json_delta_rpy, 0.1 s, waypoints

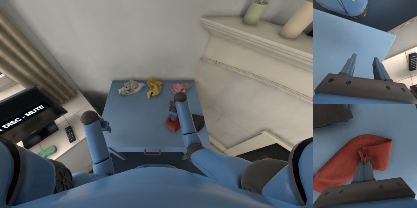R 491 -128 201, -12 8 -99, -85 51 14, 5. L 379 342 237, 6 3 -100, -10 99 3, 50. Base. Head 0 56. Camera 101 0 979, 56 0 -83, 0 -100 0

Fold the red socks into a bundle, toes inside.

{"right": {"position": {"x": 3.2, "y": -2.0, "z": -0.3}, "rotation": {"roll": 0.1, "pitch": 0.0, "yaw": 0.1}, "grip": 0.23}, "left": {"position": {"x": -0.3, "y": -0.1, "z": -0.2}}, "base": {"forward": 0.0, "left": 0.1, "turn_left": 0.0}, "head": {"pan": 0.0, "tilt": 0.6}}
